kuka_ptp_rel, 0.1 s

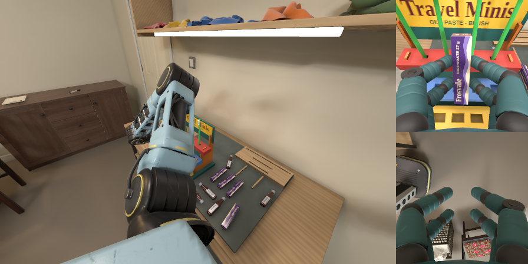R joints 20 115 -20 97 113 -89 72, 364 -526 316, 1 -1 -100, 28 -96 2, 24, tips 19 -20 131, 19 20 131, -19 20 131, -19 -20 131. L joints 142 52 92 105 -69 -90 -56, 190 683 219, 84 32 -44, 36 -93 1, 17, tips 18 16 130, 19 -17 131, -19 -17 131, -19 16 130. Torso joints 708. Base. Head 70 34. Camera 81 84 647, 28 78 -56, 94 -34 0

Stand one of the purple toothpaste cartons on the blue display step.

R: GRIP(24.1)
L: PTP_REL {A1 1.31, A2 5.70, A3 0.35, A4 -7.11, A5 1.84, A6 -1.35, A7 0.53}
L: GRIP(1.8)
